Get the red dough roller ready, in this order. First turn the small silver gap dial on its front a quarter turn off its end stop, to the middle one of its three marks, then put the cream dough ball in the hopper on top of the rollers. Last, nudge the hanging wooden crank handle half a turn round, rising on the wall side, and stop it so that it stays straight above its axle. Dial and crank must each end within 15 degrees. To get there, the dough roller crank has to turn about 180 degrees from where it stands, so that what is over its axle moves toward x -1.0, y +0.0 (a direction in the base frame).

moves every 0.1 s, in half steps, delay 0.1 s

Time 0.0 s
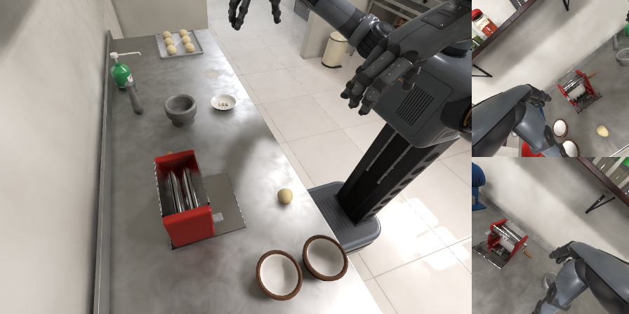C549 R516558422500600501405500469096t517487622i529606624m506607625r482607621e570561498 L562555337500600500595500532096t517513622i529394623m506393625r482393621e645550293

hold
R500504500 L500504500
R500518500e500518500 L500518500e500518500
R500534500e500536500 L500534500e500536500
R500546500e500544500 L500546500e500544500
R500552500e501546504 L500552500e503546497
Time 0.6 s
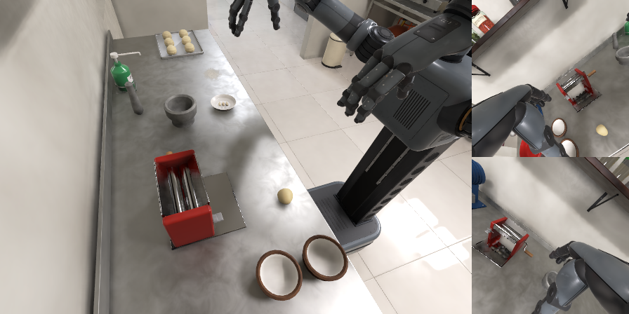C549 R516565422500600501405500469096t517487622i529606624m506607625r482607621e570567498 L562562337500600500595500532096t517513622i529394623m506393625r482393621e645556293

R500548500e501542502 L500546500e502542499
R500542500e500542500 L500542500e500542500
R502538500e500542500 L502540500e500542500
R500540500e500540500 L500540500e500542500
R500532500e499538496 L500530500e497538503
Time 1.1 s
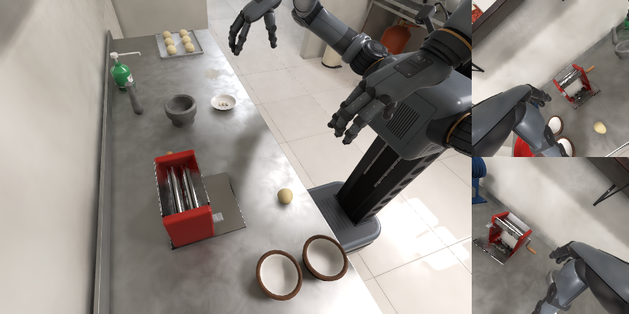C549 R516577422500600501405500469096t517487622i529606623m506607625r482607621e570579499 L563574337500600500595500532096t517513622i529394623m506393625r482393621e645568293

R500516500e497526493 L500516500e495524503
hold
hold
hold
hold
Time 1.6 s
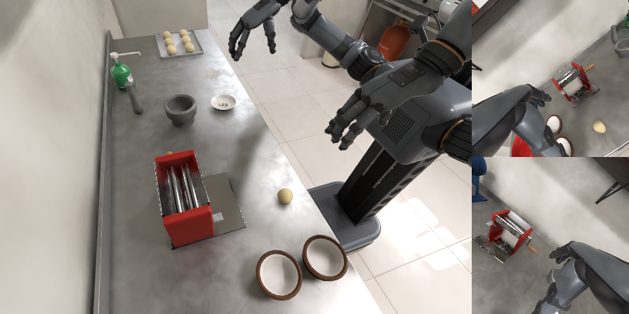C549 R516579422500600501405500469096t517487622i529606623m506607625r482607621e570582498 L563576337500600500595500532096t517513622i529394623m506393625r482393621e645571293

hold
hold
Lr501513502
Lr504545493
Lr505560469
Lr503547451
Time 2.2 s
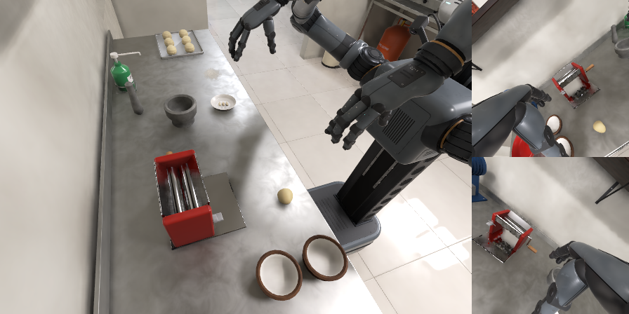C549 R516579422500600501405500469096t517487622i529606624m506607625r482607621e570582498 L562576337500600500595500532096t517513622i529394623m506393625r485426619e645571293

Lr501521456
hold
hold
Lr500500497
L500502502502500500500
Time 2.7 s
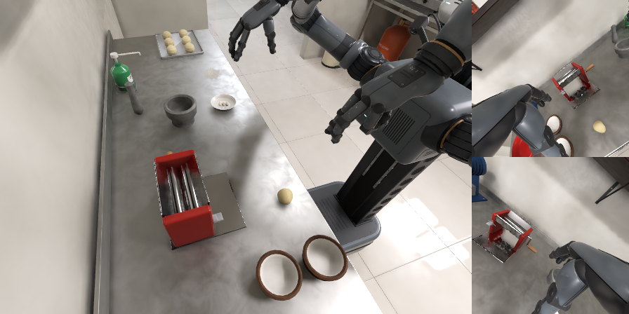C549 R516579422500600501405500469096t517487622i529606624m506607625r482607621e570582498 L562576337500600500595500532096t517513622i529394623m506393625r487460568e645571293

L500504510506500499500
L497508524515500499500
L495512538523502499500e502502499
L496516552533500499500e504502499
L497516565544498496500e503506497
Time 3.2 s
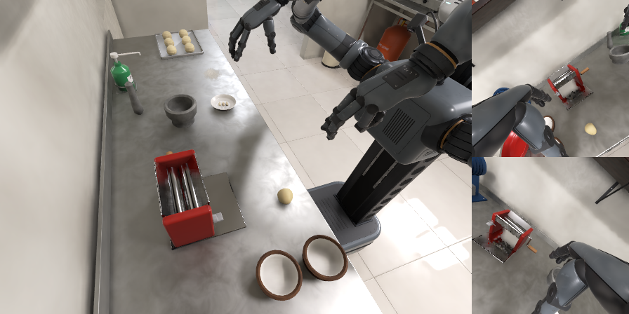C549 R516580422500600501405500469096t517487622i529606623m506607625r482607621e570582498 L562579344501599513595495531096t517513622i529394623m506393625r487460567e645572293

L499512576555496492500e501508496
L499506584566492489500e501510494
L500496588576486483500e501510494
L498484586584480474500e501510494
L494468581592474466500e501512494
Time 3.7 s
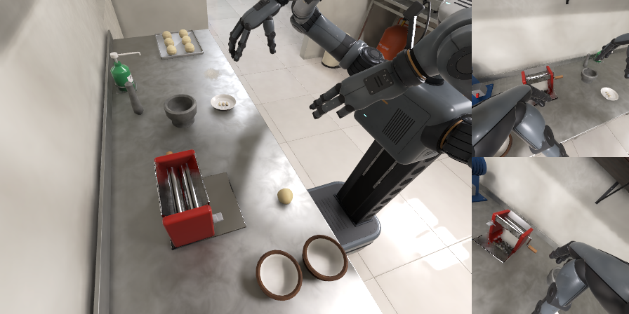C549 R516579422500600501405500469096t517487622i529606623m506607625r482607621e570582498 L562579368506575566590467528096t517513622i529394623m506393625r487460567e645574292

L485456566598466457500e504514493
L471448545601460447500e504514493
L454444520605456438500e504514493
L436448493607452430500e504514493
L420464465604448422500e506516491
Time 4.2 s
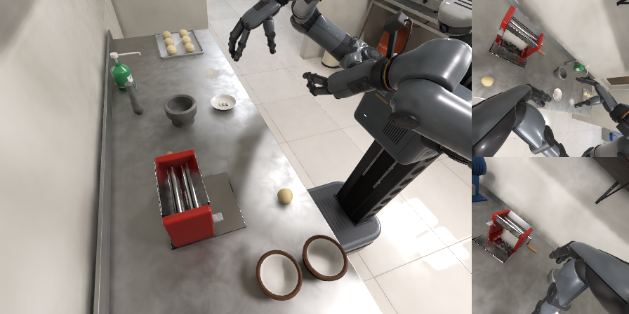C549 R516579422500600501405500469096t517487622i529606623m506607625r482607621e570582498 L553563382488490599554416498096t517513622i529394623m506393625r487460567e645577290

L407486439603446417500e506514493
L400514417600444414500e506516493
L401546403596444414500e506516493
L413574398592446415500e506514493
L426596394585446417500e506512493
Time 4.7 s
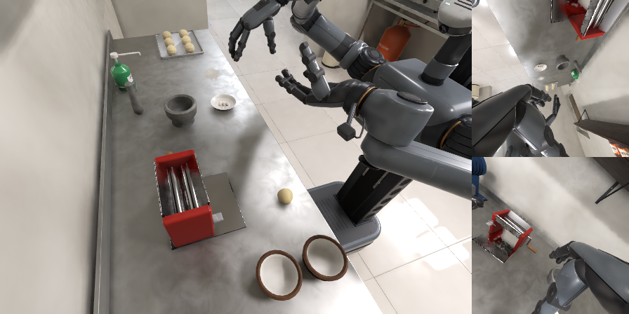C549 R516579422500600501405500469096t517487622i529606624m506607625r482607621e570582498 L526565360421456542504428431096t517513622i529394623m506393625r487460567e646581289

L445614401578448422500e505510495
L463622411570450428500e507510496
L479622423562454434500
L492614437552460442500
L504600449542464452500
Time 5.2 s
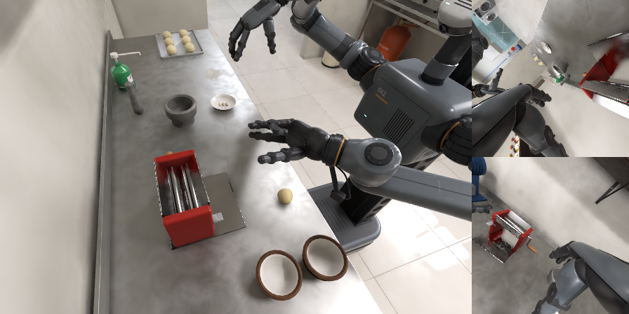C549 R516580422500600501405500469096t517487622i529606623m506607625r482607621e570582498 L514598334402511485513483402096t517513622i529394623m506393625r487460567e647583288

L509580463533472463500
L510560476523480472500
L507534487512488482500
L503516495506494491500
hold
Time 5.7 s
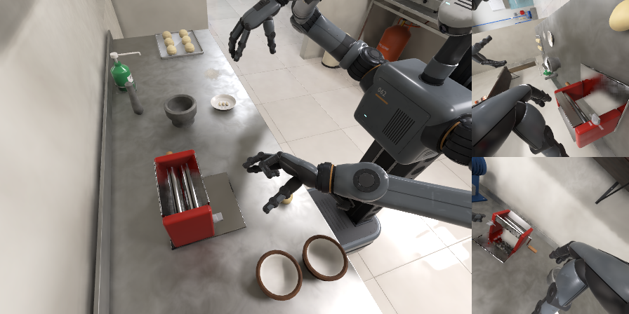C549 R516579422500600501405500469096t517487622i529606623m506607625r482607621e570582498 L516616326414542472531500405096t517513622i529394623m506393625r487460567e648583288

hold
L485522501t500499500i500501500m500501500
L469548501t500494502i499506501m500507500
L459564501t500488502i499511501m500512500
L457566498500500502500t500486501i499514501m500512500
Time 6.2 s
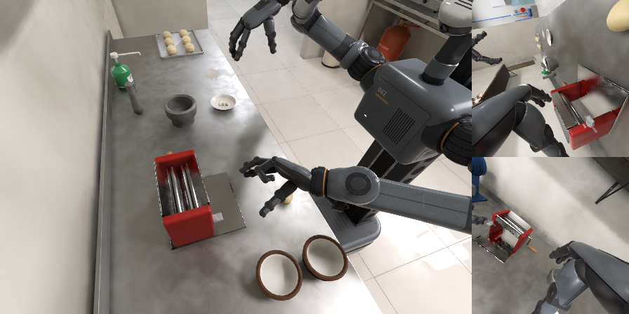C549 R516579422499600501405500469096t517487622i529606624m506607625r482607621e570582498 L512623326414543472531500405095t517510623i529399624m506398625r487460567e641590287

L463560500t500489500i499512500m500512500
L471546499t500491499i499511500m500512500
L485524501t500489500i499511500m500512500
Lt500492500i499506500
Lt500489500i500504500r500500499
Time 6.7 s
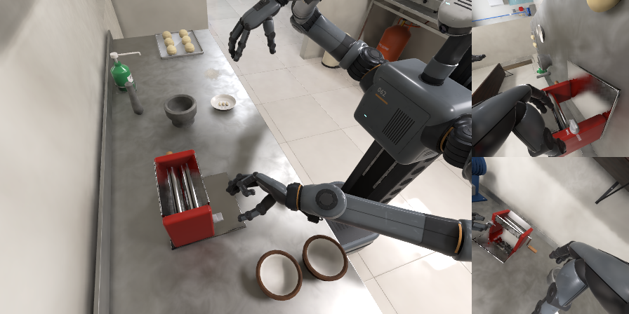C549 R516580422500600501405500469096t517487622i529606623m506607625r482607621e570582498 L504635326414542472531500405056t517491624i527418625m506417625r487460567e635601287

L500498500t499500500m500502500r500499500
Lt500497500i500503500m500504500r500499500
Lt500491499i500506499m500506499r500500499
Lt502477496i499512498m500511497r500500497
L496506499t500499500i500503500m500503500r500501500
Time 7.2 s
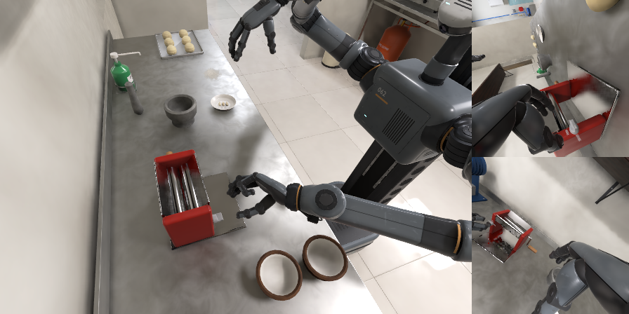C549 R516580422500600501405500469096t517487622i529606623m506607625r482607621e570582498 L504635326414542472531500405039t517480623i526425624m506424624r487459566e635601287

L481526492t500504501
L466546486t499501501i500500501m500500501r500500501
L459552484t500501500i500501500r500500501
L459542484t500495500i500503500m500503500r500499500
L464526486t500502500i500501500m500501500r500500501
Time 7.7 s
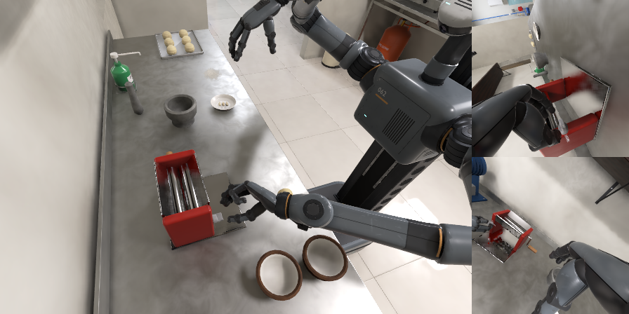C549 R516580422500600501405500469096t517487622i529606624m506607625r482607621e570582498 L497645323414542472531500405032t517476623i526428625m506428624r487460566e628608289

L473508492
L486502497i500499500
hold
hold
hold
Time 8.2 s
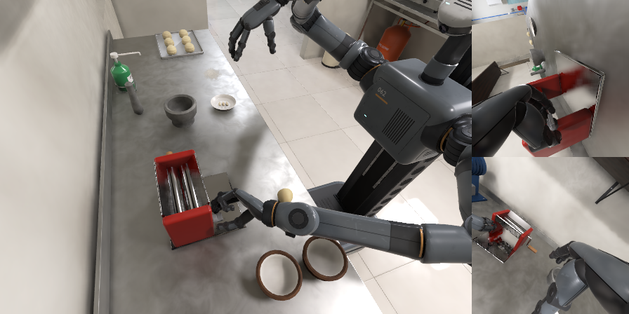C549 R516579422500600501405500469096t517487622i529606624m506607625r482607621e570582498 L492647321414542472531500405033t517478623i526428625m506429624r487460567e624608291

L500498502t500497500i500504500m500503500
Lt500496500i500505500m500504500
L500498502t500496500
Lt500497500i500505500m500504500
Lt500497500i500505500m500504500
Lt500497500i500505500m500504500
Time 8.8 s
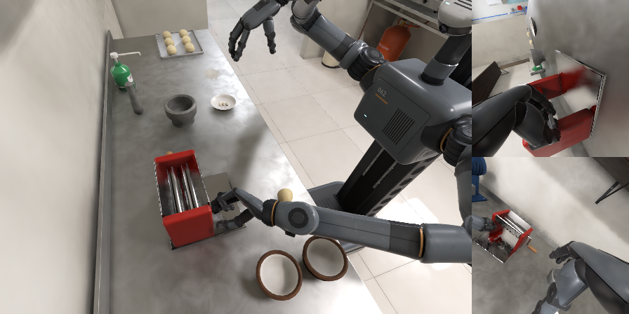C549 R516579422500600501405500469096t517487622i529606623m506607625r482607621e570582498 L492647322414542472531500405023t517473623i525435625m506434624r487460567e624608291

Lt500499500i500505500m500504500
Lt500502500i500500499m500504500
Li500499499m500504500
Lm500504500
Lt500495500i500503500m500501500
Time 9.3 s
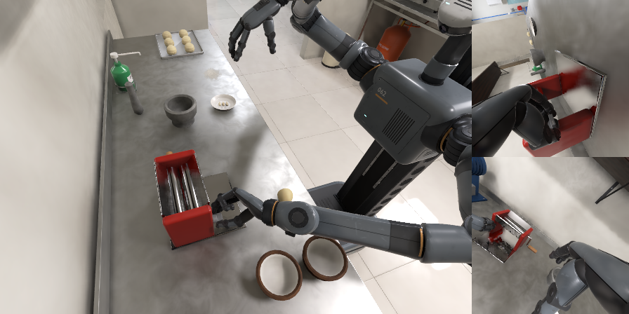C549 R516580422500600501405500469096t517487622i529606623m506607625r482607621e570582498 L492647322414542472531500405020t517475623i525436624m506439625r487460567e624608291

L500500498498498500500t501488498i499506499m500503498r500500498
L500500500488498497500t501482495i499509498m500507496r500500497
L500500502479500493500t502483495i499509497m500509496r500500497
L499500504472500489500t502483495i499510497m500510496r500500497
L499500504466500488500r500500497
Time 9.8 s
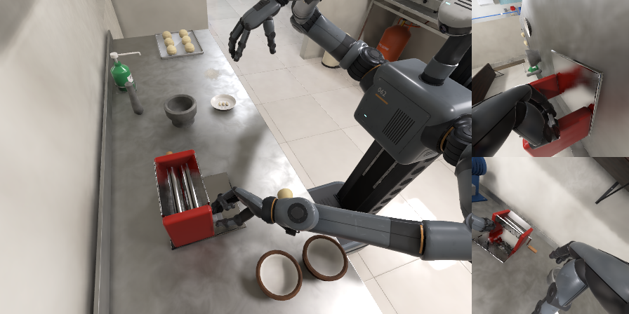C549 R516579422500600501405500469096t517487622i529606624m506607625r482607621e570582498 L492647322415541467531488406016t517471623i525438624m506439624r487460564e622600293

L499502504464500487500r500500497
L499502504466498488500r500500497
L499502504466498488500
L499502504466500488500t502482495m500508497r500499497e474448539
L499502504466500488500
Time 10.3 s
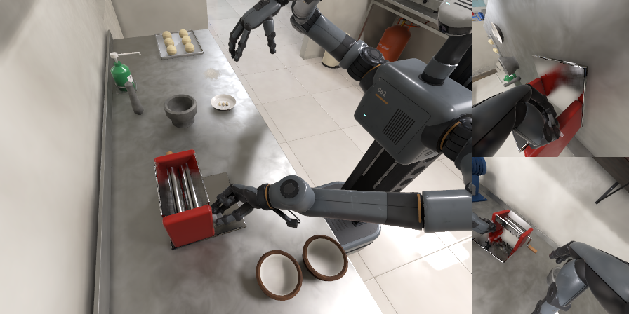C549 R516579422500600501405500469096t517487622i529606624m506607625r482607621e570582498 L492647322420537453528455415016t517472623i525438624m506440624r487460559e615583302

L499502504464498487500
L500502502464498487500r500499499
L500502502466500488500e478484532
L500502502466500488500e479504520
L500502502466498488500
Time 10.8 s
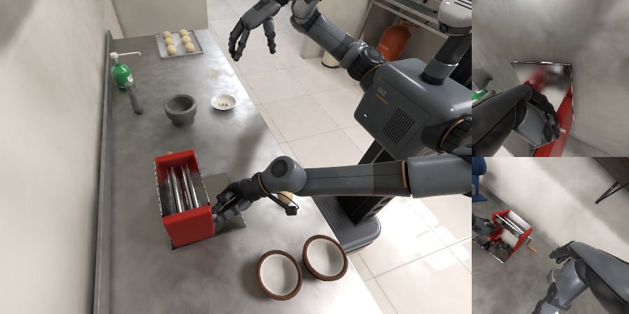C549 R516580422500600501405500469096t517487622i529606624m506607625r482607621e570582498 L492647322423528442521426436016t516471623i525438624m506440625r487458557e609576312

L500504502466498488500
L500504502466500488500e478504526
L500504502465500490500e479514518
L500504502465498490500
L500504500464498487500
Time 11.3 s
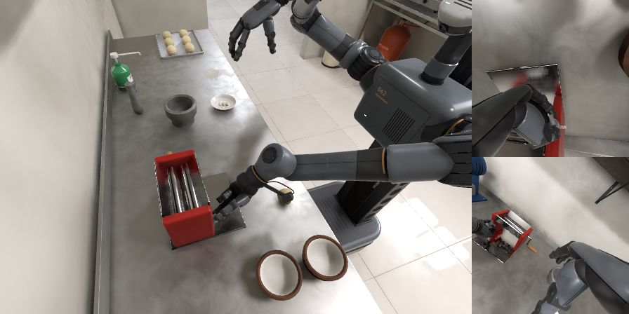C549 R516579422500600501405500469096t517487622i529606624m506607625r482607621e570582498 L492647322426516435513408463016t517472624i525438624m506441624r487458557e602577320

L500502500464500487500e477510529
L500502500465500490500t502487496i499507498m500504498r500499499e479520520
L500502500467498490500m500504499
L500502500471498491500
L500502500475498492500m500503500
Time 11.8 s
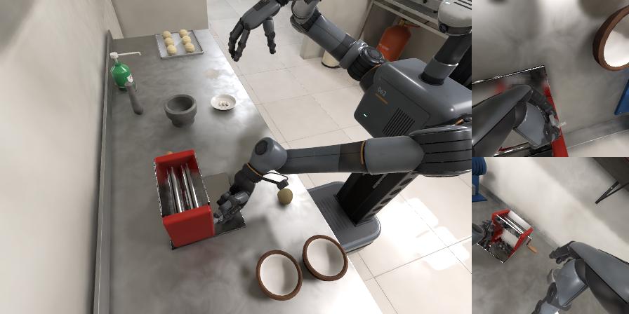C549 R516579422500600501405500469096t517487622i529606623m506607625r482607621e570582498 L492647322427502432502400495016t517472623i525438625m506441623r486457556e597580327

hold
L500500498496500499500
Lt500485496
Lt501484495i499509497m500503499
Rt500502501i500498501m500497500r500497500 Lt500487497i499507498
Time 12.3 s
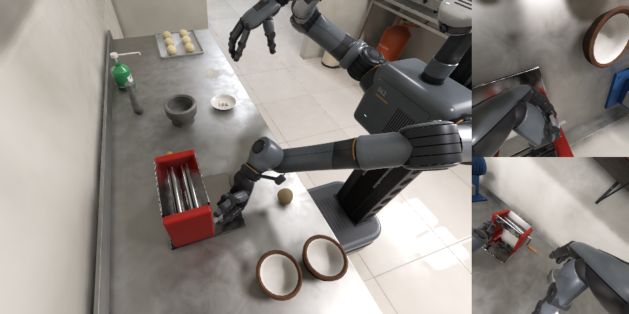C549 R516579422500600501405500469096t517487622i529606624m506607625r482607621e570582498 L492647322427498432499400503016t517472623i525438625m506441623r486457556e596581329

Rt500504501i500496501m500495500r500495500 L500498500t500496499i500502499m500501500
Rt500504501m500495500r500495500 Lt500501500i500499500m500499500
Rt500504501i499494500m500495500r500495500 L498498500t500501500i500499500
R503502497500498500500t500505501i499495500m500495500r500495500 L504496501t500502500i500498500m500498500
R510516484501492502500t500506501i500498500m500499500 L525494508t500503500i500498500m500497501
R520534468503482507500t500514501i500495501m500497500 L548488515502498500500t500506500i501494500m500492501r500501502
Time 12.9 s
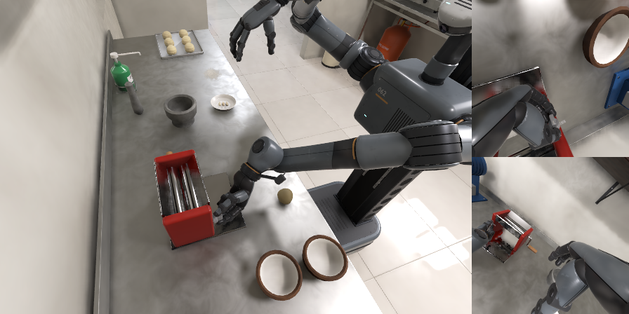C549 R516580421499600501405500468087t517494624i528597625m506599625r483598621e570583498 L493647322427498432499400503021t517474624i525435625m506439623r486457556e597579328

R529546455502474509500t500501500i500498500m500499500 L562478508509494506500t500510500i501488499m500486501r500501505
R533552448502472509500t500505501i500495501m500497500 L561470496520490511500t500512500i501486499m500481500r500501505
R533554446502472509500t500494499i500502500m500499500 L547468484525488514500t500507500i501491500m500487500r500501505
R532556444502470509500t500496499 L532466477529486515500m500495500r500501505
R529556445502470509500 L527466473531486516500r500501505
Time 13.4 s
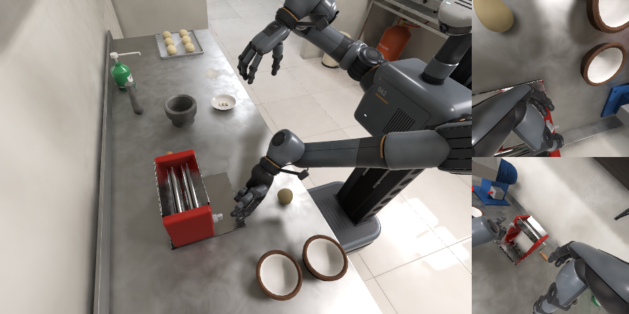C549 R524594408491600502416494445080t517499624i528595625m506597625r483597621e568588499 L507640322432503427508401488050t517486624i527420624m506419624r487459562e608571317

R531558448502470509500e491516496 L527466473531486516500e548482460
R531556448502470509500e491516494 L529466474531486516500
R533556446502470509500 L529466474529484515500
R533556446502470509500 L529468474529486515500
R531558446502470509500 L527466473531486516500
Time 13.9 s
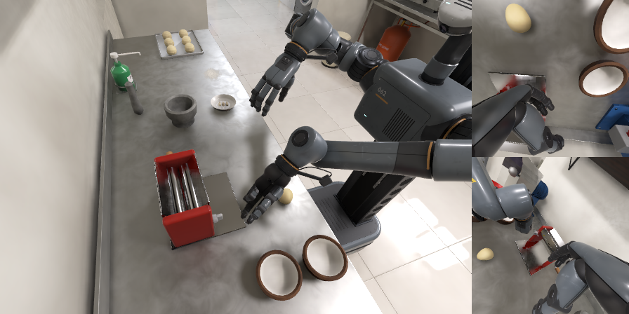C549 R532609393482598502436489424084t517496623i528596625m506597625r483597621e565594496 L515631314441516421526411463050t517487624i527420625m506420624r487460567e622568306

R529556445502470511500 L527464471531486516500
R531556446502472511500 L529464472529486515500
R533556448502472509500 L529466474529486515500
R531556448504470509500 L529466472531486516500
R531556448504470509500 L527466471531486516500
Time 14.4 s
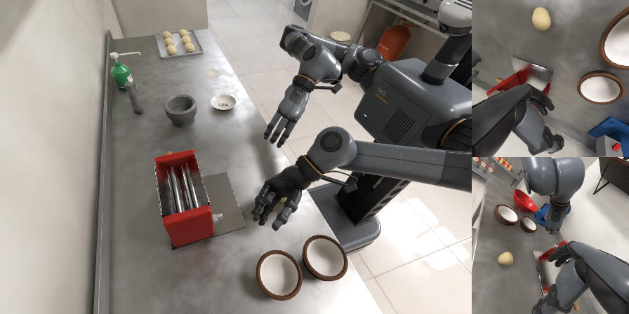C549 R540625378473596498461487409084t517496623i528596625m506597625r483597621e559602489 L523623307448532421544430443050t517487624i527420625m506420624r487460567e637569297

R531558448502470509500 L529466472529486515500e556504480
R531558448502470509500 L529466474529486517500
R531556448502470509500 L529466474529486517500
R530554450502472509500 L529466472529486515500
R527550453502474509500 L527468471530486513500
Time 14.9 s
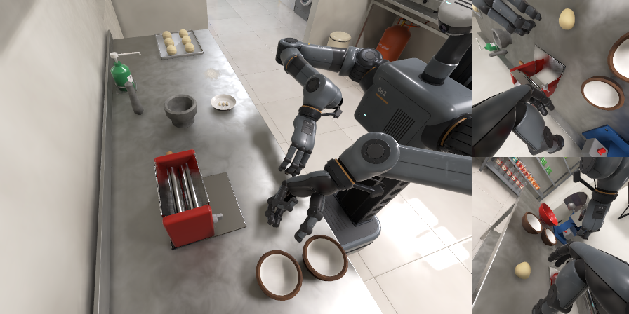C549 R547640363466594492490488401084t517496623i528597625m506597625r483597621e555611478 L531614300452546425561456434050t517487624i527420625m506420624r487460567e653572291

R524542460501478506500e493518468 L524474477526488512500
R517532471501484506500e495510476 L518476484520490511500
R509518486499490504500 L511486490
hold
L500500500500500500500
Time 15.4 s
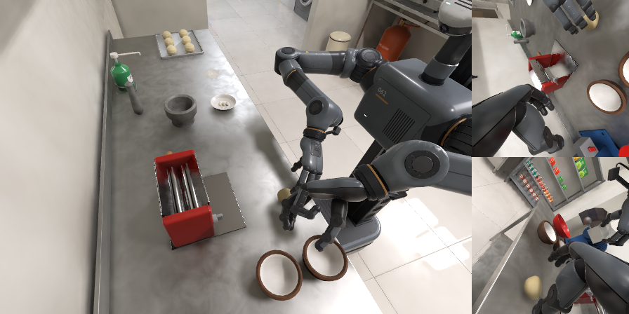C549 R552649355463592488506489401084t517496623i528597625m506597625r483597621e554614473 L536609295454555430570474433050t517487624i527420625m506420624r487460567e660575290

hold
R500502500t500503500i500499500m500497500r500497500 L500500500
R495520497t500505500i499493499m500495500r500495500
R487540493t500505500i499492499m500495500
R483548492t500505500i500497500m500495500r500495500
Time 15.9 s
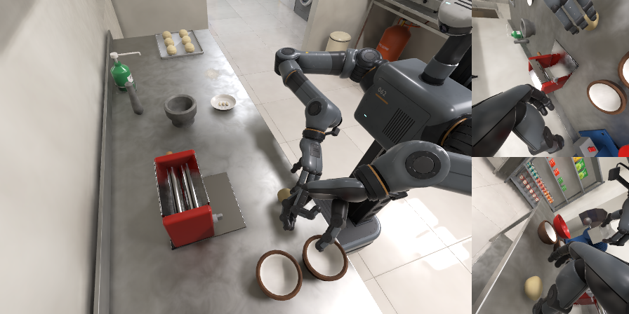C549 R551652355463592488506489401076t517500624i528591625m506593625r483594621e554616473 L536609295454555430570474433050t517487624i527420625m506420624r487460567e660575290

R483544492500500500500i500499500m500499500r500495500
R485540494t500512500i500494500m500496500
R487534495t500502500i500499500m500499500
R488532497t500510500i500495500m500495500
R488528497t500496500i500502500m500499500
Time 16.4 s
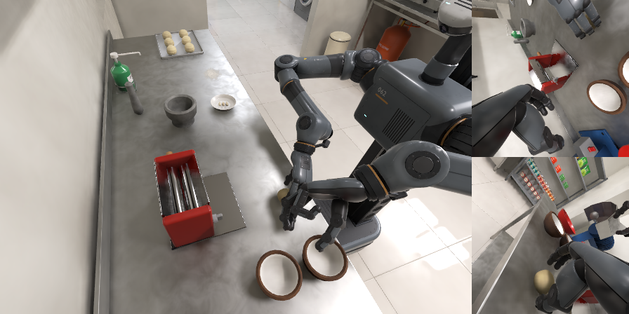C549 R547663353463592488505489401063t517509624i527587625m506589625r484588621e555622471 L536609295454555430570474433050t517487624i527420625m506420624r487460567e660575290

R494516499
hold
Rm500501500
R500500500
Rt500502500i500497500m500497500r500497500
Rt500504500i500495500m500495500r500495500
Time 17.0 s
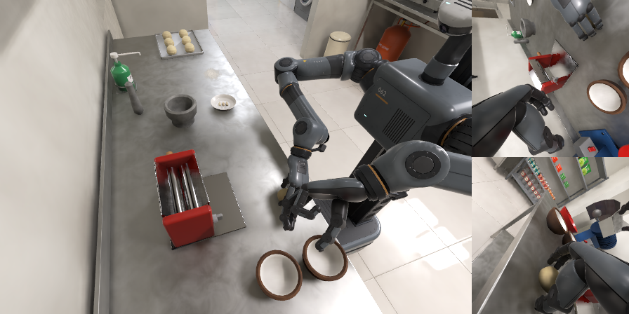C549 R546666353463592488505489401065t517506624i527587625m506587625r484587621e555623471 L536609295454555430570474433050t517487624i527420625m506420624r487460567e660575290

Rt500505500i500495500m500495500r500495500
Rt500504500i500495500m500495500r500495500
Rt500504500i500495500m500495500r500495500
Rt500504500i500495500m500495500r500495500
Rt500504500i500495500m500495500r500495500
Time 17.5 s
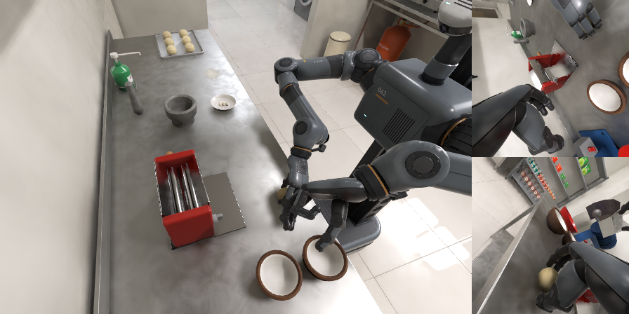C549 R546666353463592488505489401050t517512624i526579625m506579625r485579621e555623471 L536609295454555430570474433050t517487624i527420625m506420624r487460567e660575290

Rt500504500i500495500m500495500r500495500
Rt500501500i500499500m500499500r500495500
Rt500506500i500498500
Rt501511499i500496499m500498499
Rt501514498i500494499m500497499
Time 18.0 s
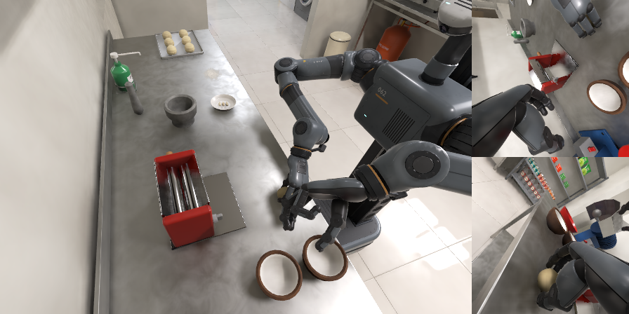C549 R546666353463592488505489401046t517515624i526577625m506578625r485573621e555623471 L536609295454555430570474433050t517487624i527420625m506420624r487460567e660575290

Rt501511498m500496499
Rt501512498i499491499m500493499r500497500
R498494500
R484468500501498504500
R469440499500498508500
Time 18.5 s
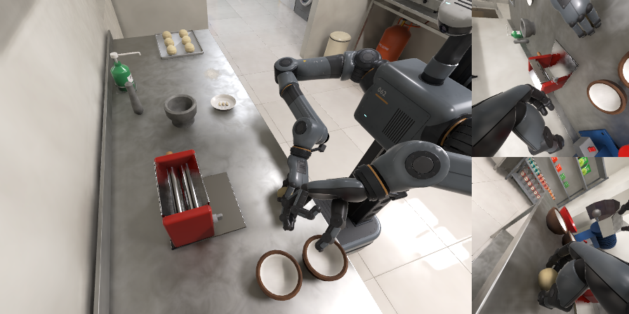C549 R544663353462592488506489401044t517516623i526576625m506577625r485570621e555622471 L536609295454555430570474433050t517487624i527420625m506420624r487460567e660575290

R457420498500498510500
R451410499502496511500e494438499
R443410499501494515500e494436499
R434416499502494517500
R429424498501494521500
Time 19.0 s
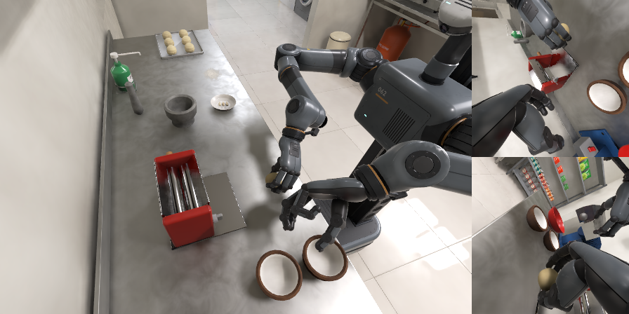C549 R529640352451586487512491401044t517516623i526576625m506577625r485570621e553606471 L536609295454555430570474433050t517487624i527420625m506420624r487460567e660575290

R422434498501494523500
R414440498500492525500
R412444498502492527500
R413446496501492529500
R413448496499492529500
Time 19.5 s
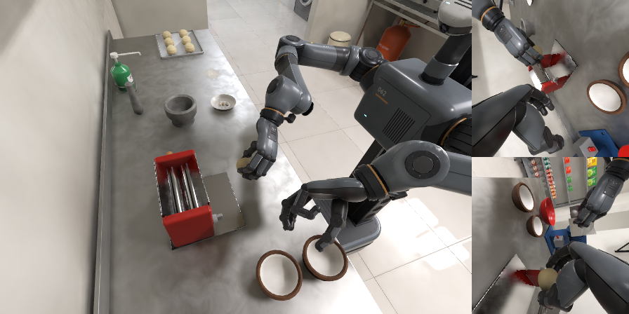C549 R505623352433573484520497402044t517516623i526576625m506577625r485570621e553599467 L536609295454555430570474433050t517487624i527420625m506420624r487460567e660575290

R409452495500492527500
R407458493500492525500e499484467
R407480486500494518500e500490457
R408502479502498511500
R421518478501500504500
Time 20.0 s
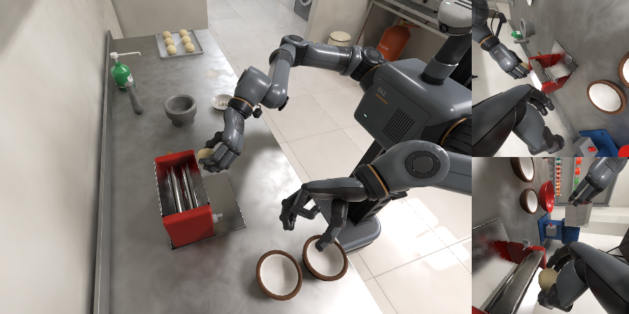C549 R479615349422559480526502403044t517516623i526576625m506577625r485570621e553597456 L536608295454555430570474433050t517487624i527420625m506420624r487460567e660575290

R441520480
R470512489
hold
R502500500
hold
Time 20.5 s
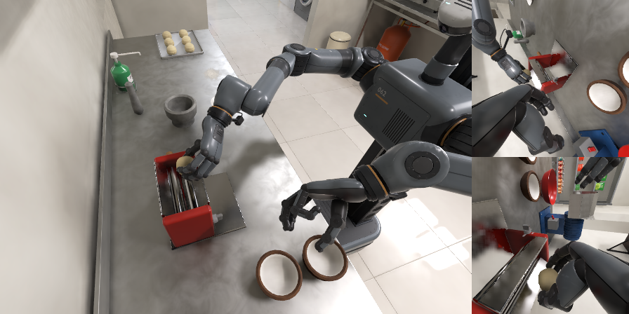C549 R471617346422559480526502403044t517516623i526576625m506577625r485570621e554599448 L536609295454555430570474433050t517487624i527420625m506420624r487460567e660575290

R498506500
R487520495
R473536492
R473540492
R479536493
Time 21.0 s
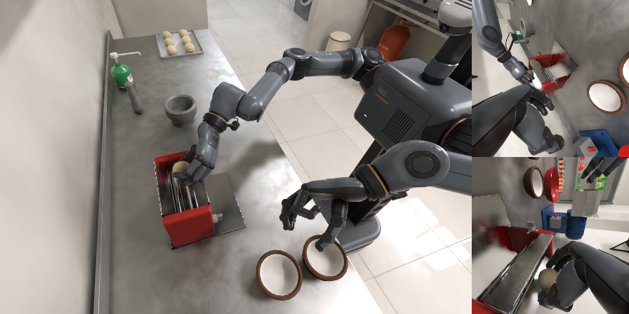C549 R466624344422559480526502403044t517516623i526576625m506577625r485570621e554602442 L536609295454555430570474433050t517487624i527420625m506420624r487460567e660575290

R485530494
R490524498
R496512499
hold
R500500500
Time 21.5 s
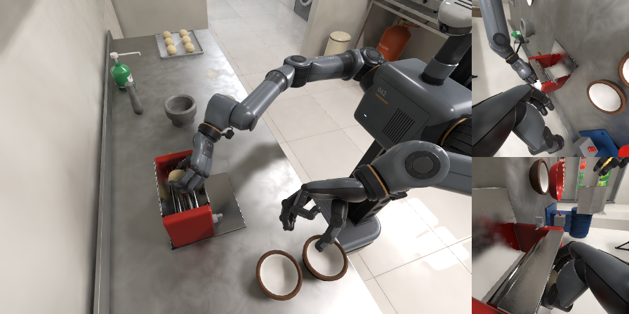C549 R464630344422559480526502403044t517516623i526576625m506577625r485570621e555605439 L536609295454555430570474433050t517487624i527420625m506420624r487460567e660575290

hold
Rt500509499i500494499m500495499
Rt500503500i500498500m500498500
Rt500499500i500501500m500501500r500501500
Rt500499500i500501500m500501500r500502500
Rt500499500i500502500m500502500r500503500
Rt500498500i500502500m500502500r500503500
Rt500495500i501506500m500506500r499507500
Rt500488500i501512500m500511500r498517500
